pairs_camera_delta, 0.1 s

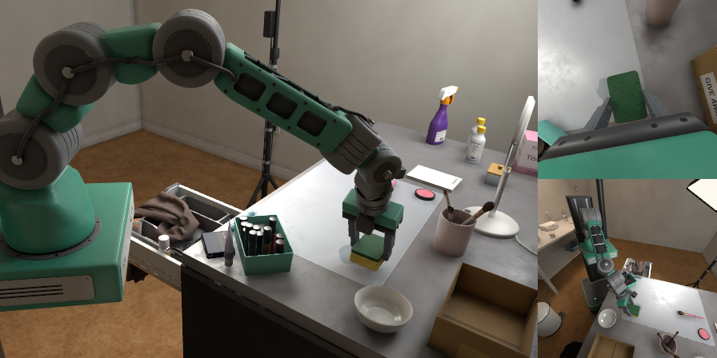R 224 149 968, 14 70 70, 83 30 -47, 64. Camera 1358, 7 -89 -45

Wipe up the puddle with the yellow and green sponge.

position x=+23 y=+0 z=+19 rotation rx=+0.2 ry=+0.3 rz=-0.4 grip=-18
